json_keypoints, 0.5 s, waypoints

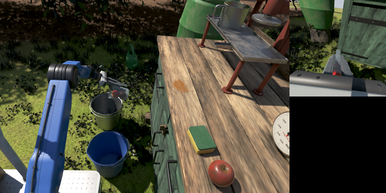R 479 902 461, 86 16 -49, 17 -99 -2, 22. Camera 572 -263 1392, 8 74 -67, 100 -3 9
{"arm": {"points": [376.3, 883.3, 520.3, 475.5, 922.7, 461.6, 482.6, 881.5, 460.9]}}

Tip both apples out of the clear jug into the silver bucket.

{"arm": {"points": [306.7, 873.0, 459.3, 422.0, 902.8, 441.4, 425.3, 883.1, 441.0]}}
